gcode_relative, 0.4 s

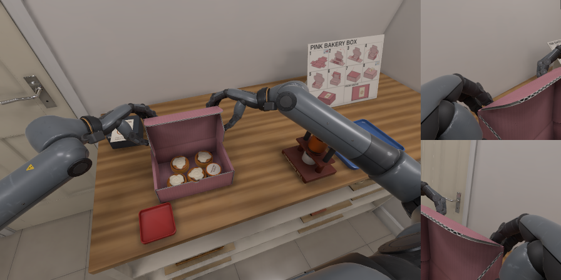R 567 -179 1068, 6 61 -79, 86 37 36, 63, tips 16 7 124, 27 86 125, 6 87 125, -16 87 121. L 569 33 1073, 6 -61 -79, -86 38 -35, 63, tips 16 -6 124, 27 -86 125, 6 -86 124, -16 -87 121. Base. Head -17 47. Camera 127 -23 1466, 65 -19 -73, -29 -96 0

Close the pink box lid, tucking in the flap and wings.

T1 G91 G1 X-15.8 Y3.4 Z-16.4 A-0.5 B-3.2 C0.8 S62.2
T2 G91 G1 X-15.9 Y-3.7 Z-16.5 A0.5 B-3.3 C-0.8 S61.3
